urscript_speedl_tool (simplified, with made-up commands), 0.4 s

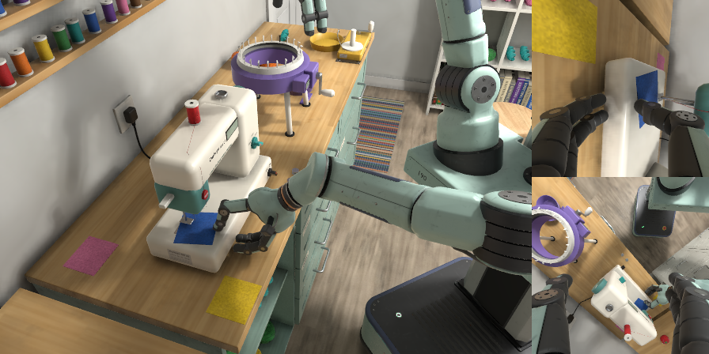R 52 345 964, 0 100 0, 42 0 -91, 152, tips 0 -92 177, 15 90 178, -15 90 178. L -110 746 667, -73 68 9, -67 -73 12, 44, tips 0 34 176, 15 -32 178, -15 -32 178. Camera 807, -3 65 76, 100 4 0

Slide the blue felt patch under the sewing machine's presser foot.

right: speedl(in_tool([0.000, 0.000, 0.000, 0.00, 0.00, 0.00]), a=5)
right: rq_move(0)
right: set_thumb([0.000, 0.000, 0.000])
right: set_index([0.000, 0.000, 0.000])
right: set_middle([0.000, 0.000, 0.000])
left: speedl(in_tool([0.021, 0.032, -0.035, 0.00, 0.00, 0.00]), a=5)
left: rq_move(182)
left: set_thumb([0.000, 0.000, 0.000])
left: set_index([0.000, 0.000, 0.000])
left: set_middle([0.000, 0.000, 0.000])
